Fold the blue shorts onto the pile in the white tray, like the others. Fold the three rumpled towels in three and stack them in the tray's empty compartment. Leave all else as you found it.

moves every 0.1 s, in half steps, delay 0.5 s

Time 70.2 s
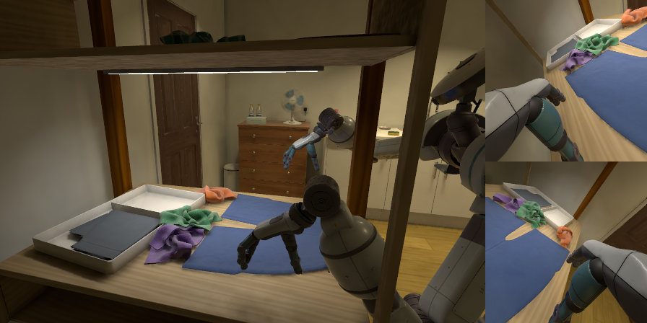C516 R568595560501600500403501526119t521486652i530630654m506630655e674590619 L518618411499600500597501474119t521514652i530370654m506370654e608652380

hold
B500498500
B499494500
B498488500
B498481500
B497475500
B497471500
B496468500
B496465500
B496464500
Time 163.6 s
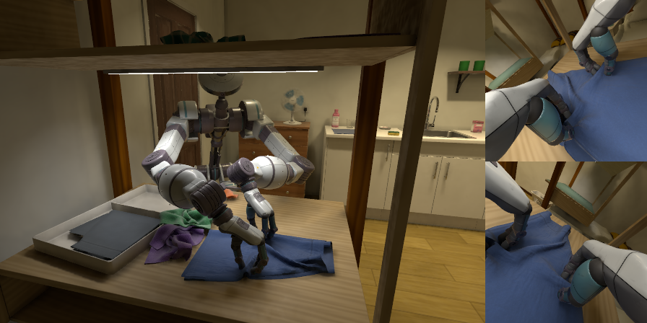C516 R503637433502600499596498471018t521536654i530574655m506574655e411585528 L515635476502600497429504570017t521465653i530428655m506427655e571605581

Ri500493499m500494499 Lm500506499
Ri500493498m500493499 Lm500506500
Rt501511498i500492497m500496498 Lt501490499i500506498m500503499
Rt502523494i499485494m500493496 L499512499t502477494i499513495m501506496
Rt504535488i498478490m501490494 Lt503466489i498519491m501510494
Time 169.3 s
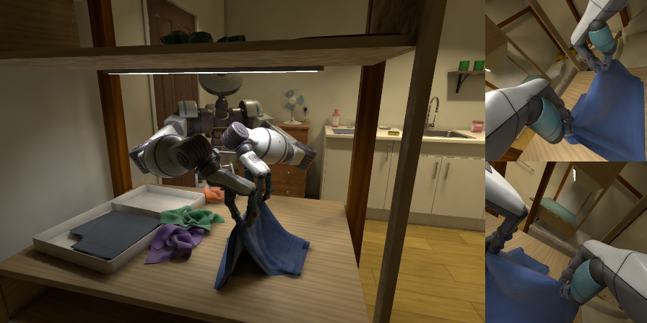C516 R500596431517598494592482464002t520540653i530561654m505563654e399573526 L515596475517598494435515575000t522458653i531441654m507444652e570583571

R489454494495504488500 L493454490495504488500
R483456491495506488500e476492503 L492458486495506488500
R479458486496508487500 L491458481495508488500
R475460482493508487500 L490458480495508488500
R478462482493508487500 L488460478495508488500
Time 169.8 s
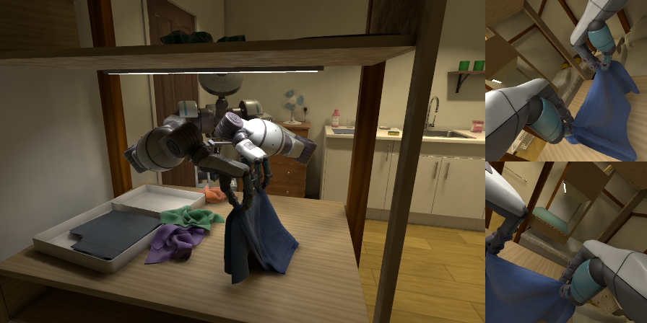C516 R498583431527596490588471462002t520540653i530561655m505563655e393573527 L514583474528596489440526576000t522458653i531442654m507444652e569574568

R478460482493508487500 L490462477495508488500
R479460484495508488500 L490460477492508488500
R479460484495508488500 L491458478492508488500e490468493
R478460485493508490500 L491458478492508488500e490464493
R478458485492508488500t505535487 L491460478495508488500e492466494
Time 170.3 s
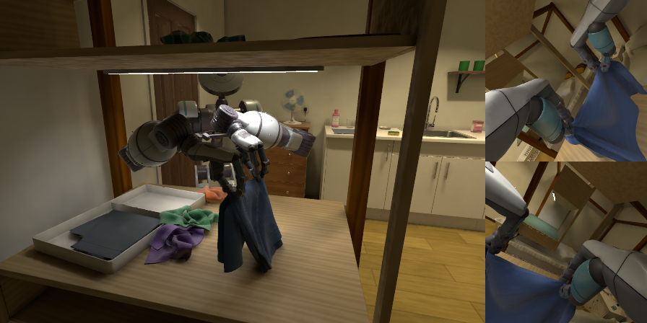C516 R493572427537591483581460458002t520540653i530561655m505563655e388572528 L512572469537592483448535578000t522458653i531442654m507444652e567566565

R478460482493508487500 L490460477495508488500
R478460482493508487500m502487494 L490460477493508490500
R479460484493508487500 L490460477492508488500
R481460485493508487500 L490460480492508488500
R482464487493506490500e489494502 L491462481495508488500
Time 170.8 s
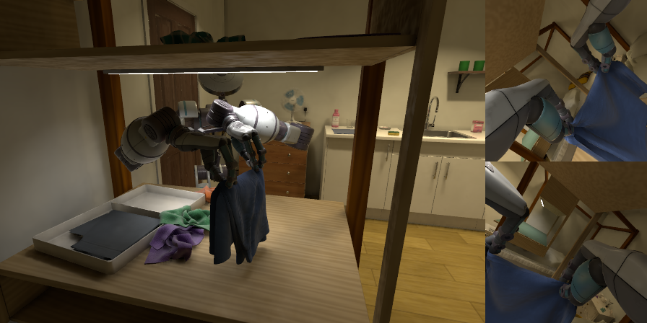C516 R489563422543587476575451456002t520540653i530562655m505563655e385572529 L510563463544587476457544579000t522458653i531442654m507444652e564559564

R486476491496504493500 L495476488496506493500
L499492496
R500500500
hold
hold
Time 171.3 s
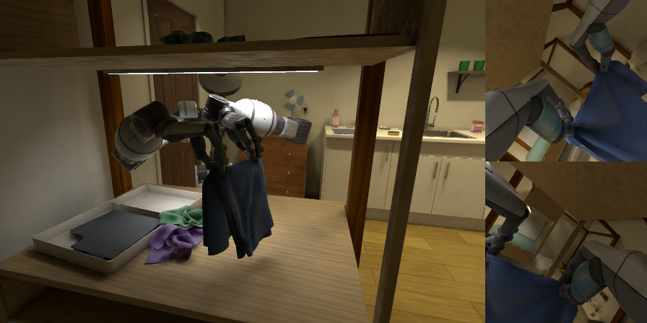C516 R483551417551579468565439454002t520541653i530562655m509564656e381571530 L508551456552580468469552579000t522458653i531442654m507444652e561551562

hold
R499498501
R499498501 L500498503
R499498501
hold
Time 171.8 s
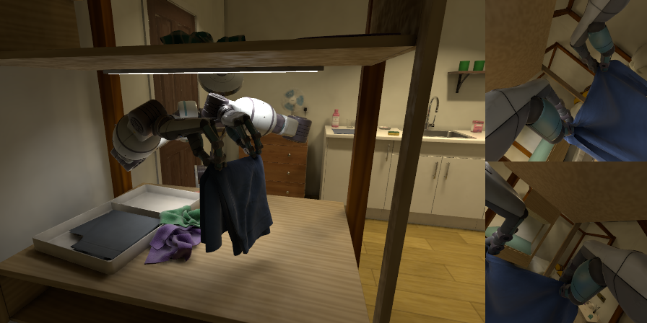C516 R483550417552579467563438453002t520541653i530562655m509564656e381571530 L508550455552579466470553579000t522458653i531442654m507444652e561550562

hold
hold
hold
hold
hold
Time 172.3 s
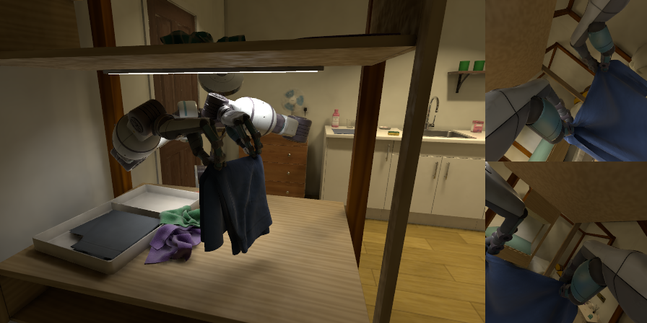C516 R483550417552579467563438453002t520541653i530562655m509564656e380571530 L508550456552579466470553579000t522458653i531442654m507444652e561550562

hold
hold
hold
hold
hold
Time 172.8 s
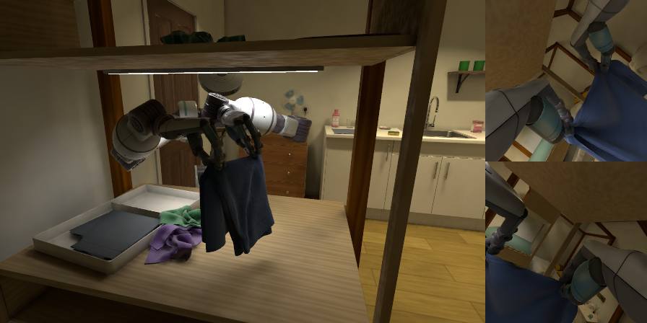C516 R483550417552579467563438453002t520541653i530562655m509564656e380571530 L508550456552579466470553579000t522458653i531442654m507444652e561550562

hold
hold
hold
hold
hold
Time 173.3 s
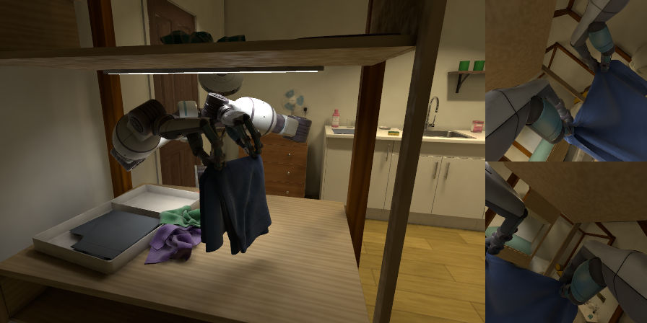C516 R483550417552579467563438453002t520541653i530562655m509564656e380571530 L508550456552579466470553579000t522458653i531442654m507444652e561550562

hold
hold
hold
hold
hold
